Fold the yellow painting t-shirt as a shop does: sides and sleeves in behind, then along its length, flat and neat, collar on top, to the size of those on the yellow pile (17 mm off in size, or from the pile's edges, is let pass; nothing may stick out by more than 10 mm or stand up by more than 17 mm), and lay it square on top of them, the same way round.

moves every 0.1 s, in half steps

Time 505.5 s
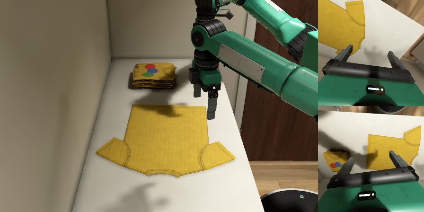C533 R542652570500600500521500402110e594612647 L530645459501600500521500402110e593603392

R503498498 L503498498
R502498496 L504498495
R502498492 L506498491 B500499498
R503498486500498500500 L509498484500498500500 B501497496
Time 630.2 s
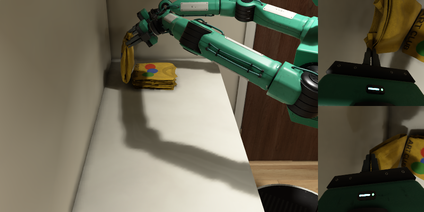C533 R463665657417556492556583501004e601629645 L464665620417555509556583501005e532617526

R532504498499500498500 L529504497
R534502497 L532502498
R534502497 L531502496502500499500
R534504497502500499500 L531504496
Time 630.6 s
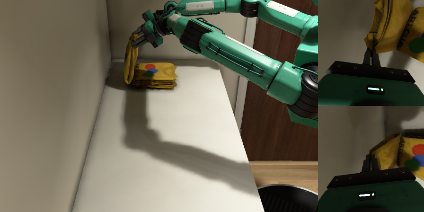C533 R469667657418556491556583500004e608626651 L470667620418556509557582501005e532615525

R531506496 L531506496
R531508496 L531508499
R532510498499500498500 L529510497499500498500
R531508496 L529512497
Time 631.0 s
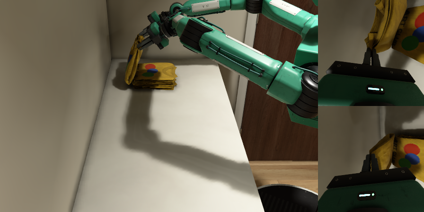C533 R476669657418557492557582500004e614623656 L476669620418557509557582500005e532615525

R531510496501500497500 L529512497501500497500
R531512496 L532514498
R529514497501500497500 L529514497501500497500
R529516497 L529514497
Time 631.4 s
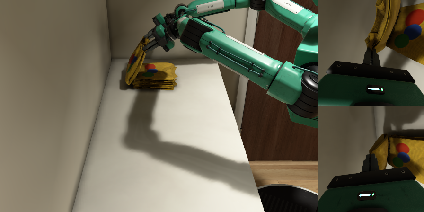C533 R482672657419558492558581501004e619621659 L482672620419558509558581501005e532615525

R529516497501500497500 L527516497
R527516497 L525518498499500498500
R517508496 L515510497
L508502497
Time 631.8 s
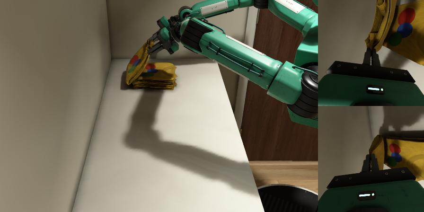C533 R487676657420559492559580501004e623619661 L487675620420559509560580500005e533615526

L502498496
hold
hold
hold
R499496498
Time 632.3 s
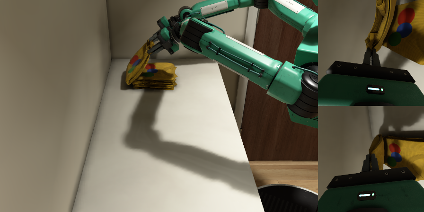C533 R487676657420559492560580501004e623619661 L488676620420559509560580500005e533615526

R498496497
hold
R501498497
hold
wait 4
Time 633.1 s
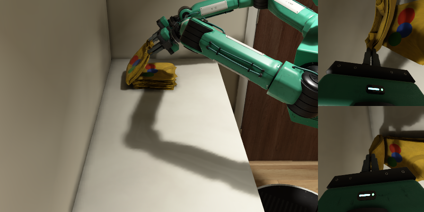C533 R487676657420559492560580501004e623620661 L488676620420559509560580500005e533615526

R512506497499502498500 L511506498
R525514498501502497500 L522516497502500499500
R529518497 L527520497501500497500
R527518497501500497500 L525518498
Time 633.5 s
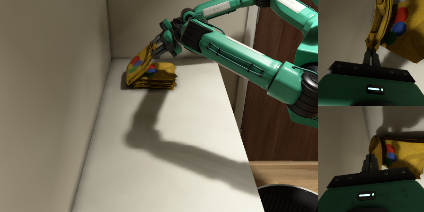C533 R491679658421560492561580500004e625618662 L492679620421560509561580501005e533616526

R524520496 L525520498501500497500
R524520496501500497500 L522520497e505508511
R522518497 L522520497501500497500
R522518497501500497500 L522518497
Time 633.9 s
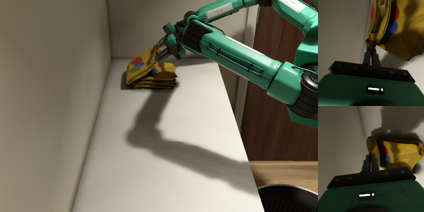C533 R496684658422562492562579500004e628617663 L497684621422562509562578501005e533617527

R522520497 L519520497499500498500
R521520496501500497500 L519520497499500498500
R519520497 L519520497501500497500
R518518495499500498500 L518520498501500497500
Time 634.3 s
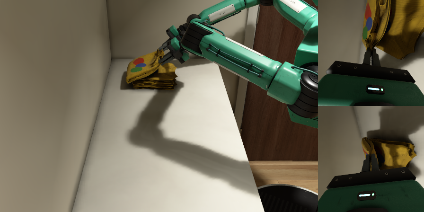C533 R500689658423563492563577501004e630617664 L501689620423563509563577501005e533619529

R517518496501500497500 L516518499
R515518497501500497500 L515518497501500497500
R515518497 L515518497
R515518497 L512518497
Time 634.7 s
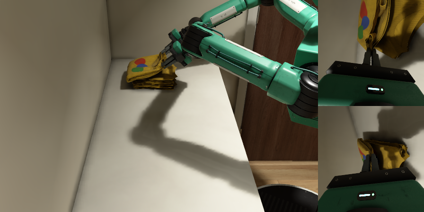C533 R503693658424564492564577501004e631617665 L504693621424564509565576501005e534622530

R512518497 L513518498
R512516497 L512516497
R512516497 L511516498
R509514496 L508514497
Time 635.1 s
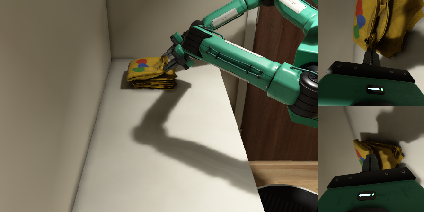C533 R506697658424564492564577501004e631618665 L506697621424564509565576501005e534624531

R508512497 L508514497
R508512497 L508512497
R509512496 L508512497
R507510496 L506510498
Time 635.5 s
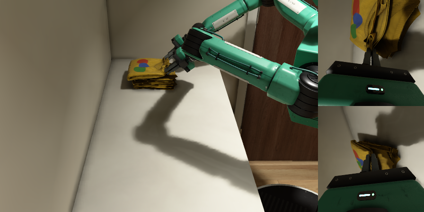C533 R507700658424564492564577500004e631618665 L507700621424564509565576501005e534626532

R504504495 L503506498
hold
hold
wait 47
R505500497 L505498497
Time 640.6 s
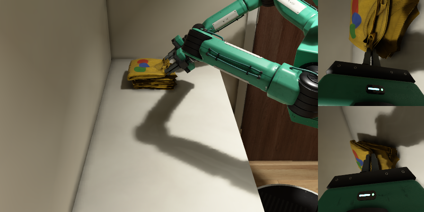C533 R507701658424564492564577501004e631618665 L508701621424564509565576501005e534626532

R508500497 L508500497498500501500
R509502496 L509500496
R511502495 L511502498
R511502495 L511502498
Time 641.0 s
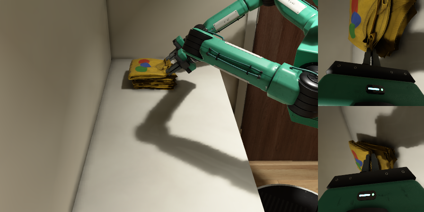C533 R509702658424564492564577501005e631617665 L509702621424564508564577500005e535626533

R509500496 L511502498
R509502496 L509502496
R509502496 L509504496
R509502496 L508502497
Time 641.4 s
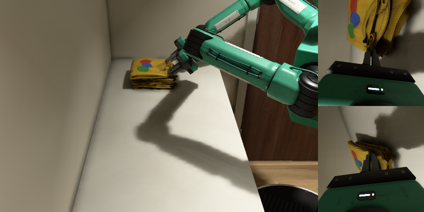C533 R510703658424564492564577501005e632616665 L511703621424564508564577500005e535627533

R509500496 L506500498
hold
hold
hold
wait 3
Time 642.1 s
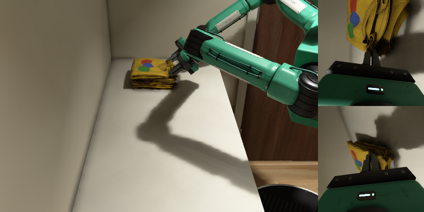C533 R511703658424564492564577501005e632616665 L512703621424564508564577500005e536627534

R504498495501502497516 L504500495502500499515
R506498494499502496500 L507500496502500496500
R506496494499500496500 L505498497501500494500
R507498496501500494500 L505498497499500496500
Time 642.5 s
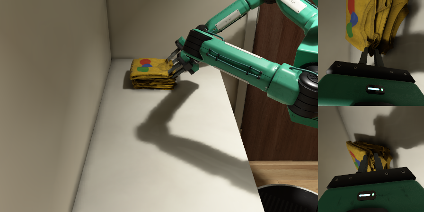C533 R512703657425566492566575500020e632615665 L513703620425566509566575501020e535627533

R508498497501500494500 L509498499499500496500
R508496494501500494500e508518509 L511498498501500494500
R512496497500500493500e513522513 L512498497502500492500
R515498497501500490500e509520511 L513498498501500490500
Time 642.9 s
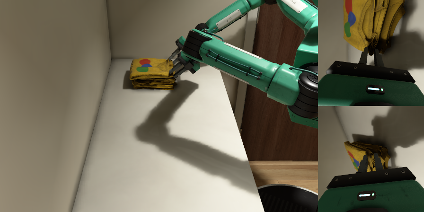C533 R514703658429570493570572500021e634616666 L515703620428569509569572501020e534627532

R517498496501500490500 L515498497501500490500
R517498496501500490500 L517498496501500490500
R517496496501500490500e510514508 L517496496501500490500
R518494495501498490500e511518509 L516496499501500490500
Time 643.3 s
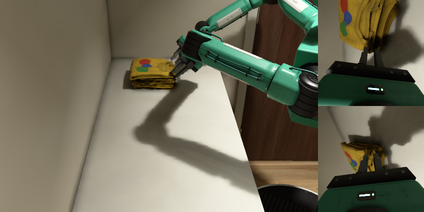C533 R517703658434575493575566500021e636617667 L518703620434574509575567501020e534627531

R519494497501500490500e508518509 L518496498499500488500
R517492496499500488500 L518494498499500488500
R515492497499500488500 L515490497499500488500
R513486498502500489500e501506502 L515486497502500489500
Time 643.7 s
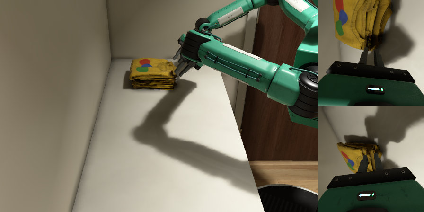C533 R521702657441580492580560500021e639618669 L521702621440580508580560501020e533627530

R513480498501500487500 L512482497501500487500
R511476498500500486500 L511476498501500487500
R508470497500500486500 L505470497500500486500
R504468495501500487500 L504468495500500486500
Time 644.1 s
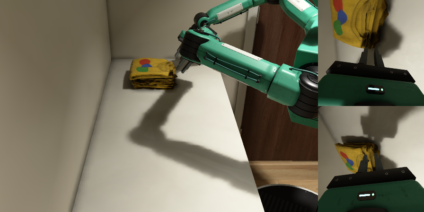C533 R523698658449586493586551500021e639616668 L523698621449585509586552501020e531625528

R499464496501500487500 L501464497501500487500
R498462497500500486500 L499462498501500487500
R494464499499500488500 L493466497499500488500
R493470497501500490500 L492472496501500490500
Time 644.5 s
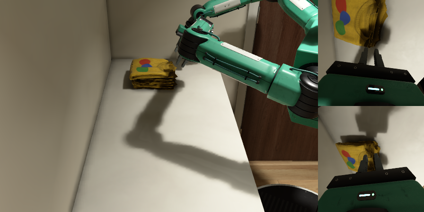C533 R522690658457590493590543500021e636613666 L523690620457590509590543501020e530623525

R495482496 L496482498
hold
hold
hold
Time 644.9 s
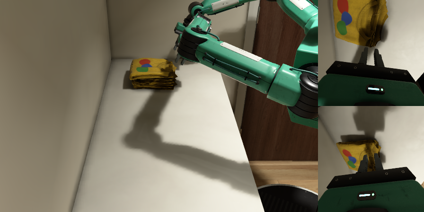C533 R521688657460591493592540500021e634612665 L522688620459591509591541501020e530623524

hold
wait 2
L499500496
hold
L501498497
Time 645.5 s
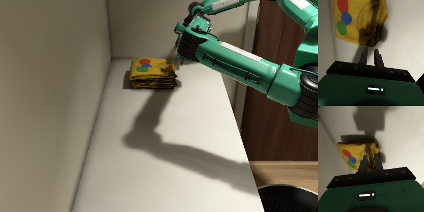C533 R521688657460591493591540500021e634612665 L522688620459591509591541501020e530623524

hold
hold
R496502498501500497514 L495502496499502496514
R489504498500500493500 L488504496500502493500
R482508498501500490500 L482508498501500490500
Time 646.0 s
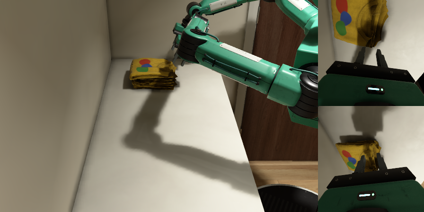C533 R520689658463593493593537500035e632612664 L520689620462592509593538501034e529624523

R479510497501500490500 L479510497499500488500
R479512497499498488500 L477510498499500488500
R477510498501498487500 L477510498499500488500
R476512497501500487500 L477512498500500486500
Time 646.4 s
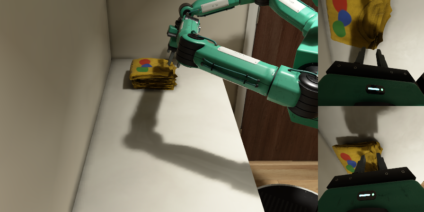C533 R515692658471596493596529501035e623615660 L515692621471595509596529500034e528627523

R474512498501500487500 L476512497500500486500
R478512500501500487500 L476510497501500487500
R480508499499500488500 L480510499501500490500
R484508498501500490500 L484508498501500490500
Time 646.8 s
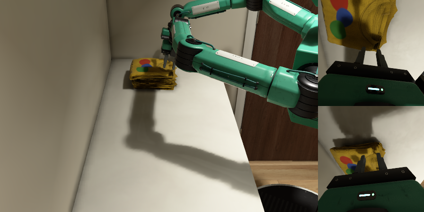C533 R510695658480598492598521501035e613620654 L510695621479597509598521501034e527632523

R487506499500500493500 L489504498500500493500
R493502497501500497500 L493502497499500496500
hold
hold
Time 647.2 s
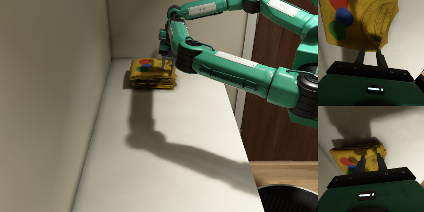C533 R508696658483598493598517501035e609622651 L509696621483598508599517500034e527633523

hold
hold
hold
R501508497500500493500 L499508496502500496500
R501520497501500487500 L498520497503500491500
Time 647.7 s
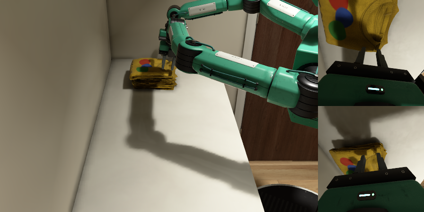C533 R508696658484598493599516501035e608622650 L509696621484598509599516501034e527634523

R498526497502500484500 L496528498503500486500
R499526498501500487500 L499526498500500486500
R501522497501500490500 L501522497499500488500
R503518498501500490500 L501518497502500492500
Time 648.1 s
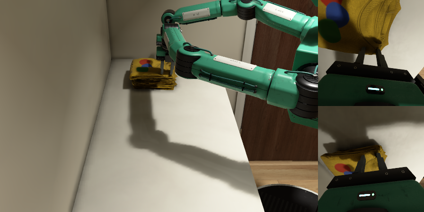C533 R507702658494600493600506501035e602628645 L508702621494599509600506501034e527639523

R502514496502500492500 L503514498500500493500
R502512496501500494497 L501510497499500496500
R503504498501500497509 L502504499501500497500
hold
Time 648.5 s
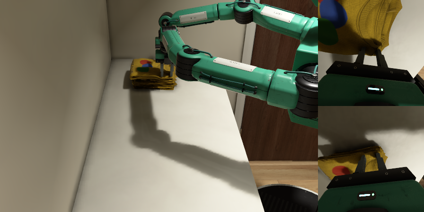C533 R507705658499600493600501501034e599631642 L508705621498600509600502501034e527641524

hold
R502498496
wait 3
R503498498
L503498498
R504498499
